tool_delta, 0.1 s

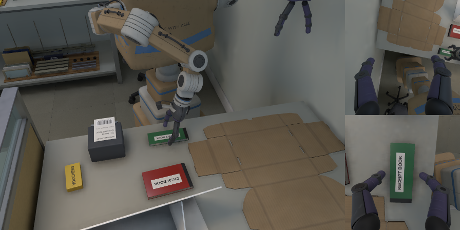R -33 804 786, -34 94 -7, -20 0 98, 78, tips 0 -48 146, 0 47 147. L 404 482 949, -4 95 -31, -88 -18 -44, 126, tips 0 75 146, 0 -74 147. Base. Camera 832, -1 67 74, 100 2 0

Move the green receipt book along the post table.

R499499503500500500499t500500500i500500500 L500500500i500500500 B500500500
